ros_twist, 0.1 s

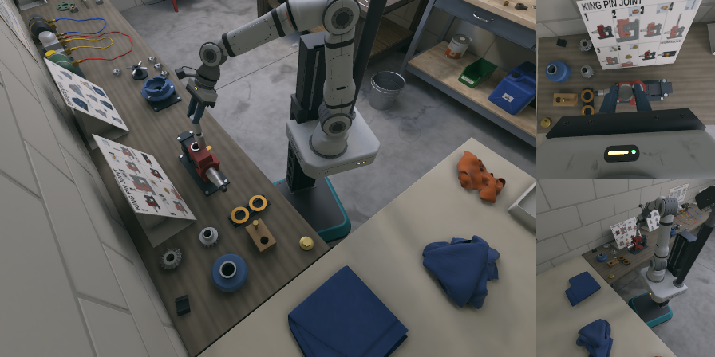R -1 -515 372, 19 -51 -84, -94 -34 0, 29. Base. Camera 749 -462 1059, -53 14 -84, 29 96 -2

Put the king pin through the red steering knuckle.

twist: {linear: {x: -0.069, y: -0.066, z: -0.018}, angular: {x: 0.01, y: 0.00, z: -0.02}}
gripper: {position: 0.018}
cmd_vel: {linear: {x: 0.000, y: 0.000}, angular: {z: 0.00}}
